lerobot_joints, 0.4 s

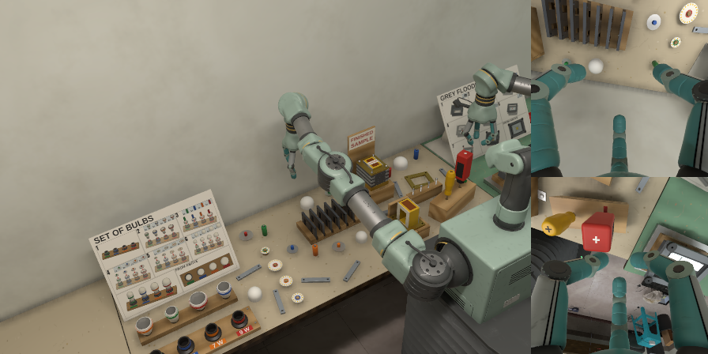R joints 118 59 -103 98 -118 123 -85, 468 -379 275, 0 0 -100, -16 -99 0, 30, tips 0 -23 147, 20 12 147, -19 11 146. L joints 104 9 -86 20 -140 133 93, 667 211 298, 0 0 -100, -65 76 0, 84, tips 0 50 147, 43 -25 146, -43 -25 146. Torso joints 348. Base. Camera -520 795 1344, 72 -28 -63, -44 -89 -12
{"right_j1.pos": 117.7, "right_j2.pos": 59.5, "right_j3.pos": -103.0, "right_j4.pos": 97.8, "right_j5.pos": -117.7, "right_j6.pos": 122.8, "right_j7.pos": -85.4, "right_grip.pos": 21, "right_thumb_x.pos": 0.0, "right_thumb_y.pos": -23.0, "right_thumb_z.pos": 146.8, "right_index_x.pos": 19.9, "right_index_y.pos": 11.5, "right_index_z.pos": 146.6, "right_middle_x.pos": -19.5, "right_middle_y.pos": 11.1, "right_middle_z.pos": 146.5, "left_j1.pos": 104.1, "left_j2.pos": 9.0, "left_j3.pos": -85.8, "left_j4.pos": 20.3, "left_j5.pos": -139.8, "left_j6.pos": 132.9, "left_j7.pos": 93.5, "left_grip.pos": 59, "left_thumb_x.pos": 0.0, "left_thumb_y.pos": 50.2, "left_thumb_z.pos": 146.6, "left_index_x.pos": 43.4, "left_index_y.pos": -25.2, "left_index_z.pos": 146.2, "left_middle_x.pos": -43.4, "left_middle_y.pos": -25.2, "left_middle_z.pos": 146.2, "t1.pos": 347.8, "forward.pos": 0.0, "left.pos": 0.0, "turn_left.pos": 0.0}

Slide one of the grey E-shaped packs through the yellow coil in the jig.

{"right_j1.pos": 117.8, "right_j2.pos": 60.1, "right_j3.pos": -103.2, "right_j4.pos": 97.8, "right_j5.pos": -117.8, "right_j6.pos": 122.7, "right_j7.pos": -86.0, "right_grip.pos": 21, "right_thumb_x.pos": 0.0, "right_thumb_y.pos": -22.4, "right_thumb_z.pos": 146.8, "right_index_x.pos": 20.4, "right_index_y.pos": 11.2, "right_index_z.pos": 146.3, "right_middle_x.pos": -19.8, "right_middle_y.pos": 11.2, "right_middle_z.pos": 146.6, "left_j1.pos": 104.2, "left_j2.pos": 8.9, "left_j3.pos": -85.7, "left_j4.pos": 21.1, "left_j5.pos": -139.9, "left_j6.pos": 133.2, "left_j7.pos": 94.3, "left_grip.pos": 60, "left_thumb_x.pos": 0.0, "left_thumb_y.pos": 50.2, "left_thumb_z.pos": 146.6, "left_index_x.pos": 42.8, "left_index_y.pos": -24.9, "left_index_z.pos": 146.2, "left_middle_x.pos": -42.8, "left_middle_y.pos": -24.9, "left_middle_z.pos": 146.2, "t1.pos": 347.8, "forward.pos": 0.1, "left.pos": 0.6, "turn_left.pos": 0.0}
